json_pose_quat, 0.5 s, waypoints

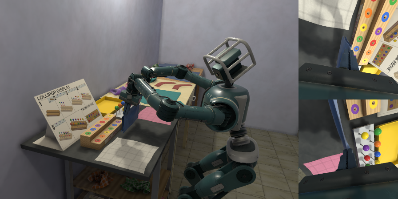R 557 40 145, 25 0 -97, 97 -1 25, 2. L 559 236 144, 25 -1 -97, 97 0 25, 2. Base. Camera 96 1386 659, 26 -91 -33, -95 -30 7
{"right": {"position": [0.557, 0.040, 0.145], "rotation": [0.089, 0.705, 0.698, 0.088], "gripper": 0.002}, "left": {"position": [0.559, 0.236, 0.144], "rotation": [0.093, 0.702, 0.700, 0.088], "gripper": 0.002}, "base": [0.000, 0.000, 0.000]}

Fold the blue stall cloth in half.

{"right": {"position": [0.557, 0.039, 0.145], "rotation": [0.085, 0.705, 0.698, 0.087], "gripper": 0.000}, "left": {"position": [0.559, 0.235, 0.143], "gripper": 0.000}}
